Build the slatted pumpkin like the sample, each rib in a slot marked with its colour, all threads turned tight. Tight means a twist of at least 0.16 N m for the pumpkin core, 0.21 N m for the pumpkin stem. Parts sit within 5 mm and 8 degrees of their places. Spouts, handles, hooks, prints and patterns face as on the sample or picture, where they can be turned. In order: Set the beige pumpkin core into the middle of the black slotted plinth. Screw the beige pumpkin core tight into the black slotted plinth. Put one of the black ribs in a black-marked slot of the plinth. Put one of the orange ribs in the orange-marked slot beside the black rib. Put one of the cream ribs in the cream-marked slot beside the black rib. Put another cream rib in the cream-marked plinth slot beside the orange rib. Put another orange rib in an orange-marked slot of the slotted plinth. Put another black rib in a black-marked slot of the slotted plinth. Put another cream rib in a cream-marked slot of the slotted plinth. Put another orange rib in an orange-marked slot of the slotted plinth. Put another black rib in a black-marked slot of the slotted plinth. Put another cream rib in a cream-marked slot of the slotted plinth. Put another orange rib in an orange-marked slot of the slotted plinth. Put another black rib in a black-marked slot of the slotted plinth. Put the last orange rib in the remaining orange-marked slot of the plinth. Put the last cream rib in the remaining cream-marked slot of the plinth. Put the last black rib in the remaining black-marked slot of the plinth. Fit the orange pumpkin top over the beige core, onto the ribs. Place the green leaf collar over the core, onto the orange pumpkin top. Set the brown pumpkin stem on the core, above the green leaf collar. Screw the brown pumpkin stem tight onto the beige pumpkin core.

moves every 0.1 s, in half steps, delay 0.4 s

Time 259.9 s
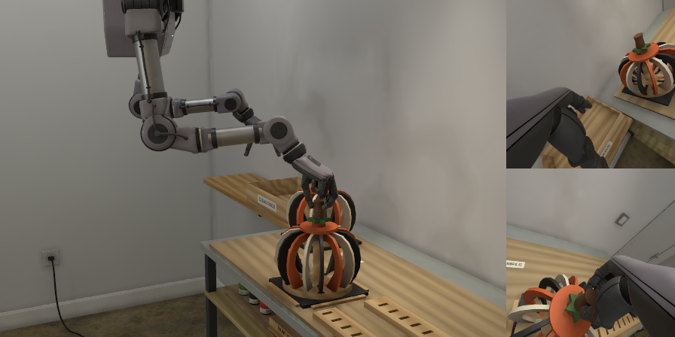C512 R542611652501600500595499469021t514529624i522566626m505564625r488543556l472540551e437566667 L508608817500600500400500498096t515512623i526395624m505394625r484394622l460398603e403562810

R504498500498616500500
R504498500498618502500
R504498500498616502500
R504498498500616502500
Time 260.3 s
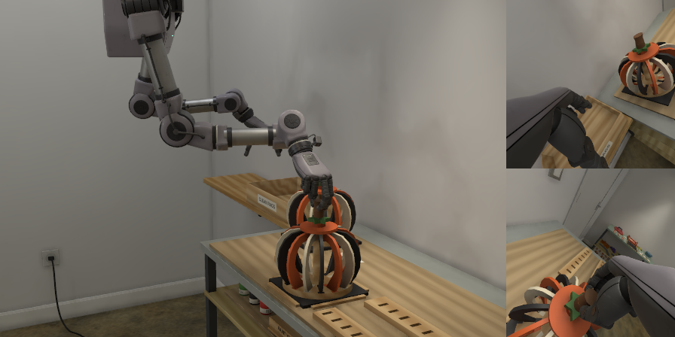C512 R542611652501600500543500410021t515529624i522566626m505564625r488543556l472540551e447565683 L508608817500600500400500498096t515512623i526395624m505394625r484394622l460398603e403562810

R502498498500616500500
R502498498500612500500
R502498498500598502500
R504500498502582502500
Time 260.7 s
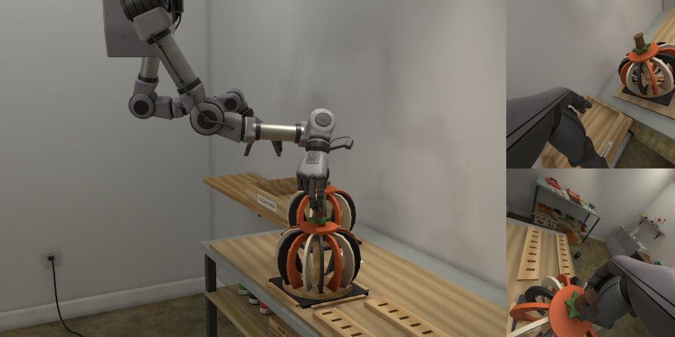C512 R542611652500600499464499407021t515529624i522566626m505563625r488543556l472540551e468557686 L508608817500600500400500498096t515512623i526395624m505394625r484394622l460398603e403562810

R502500496502564500500
R502500498500540498500
hold
R502500498500504500500
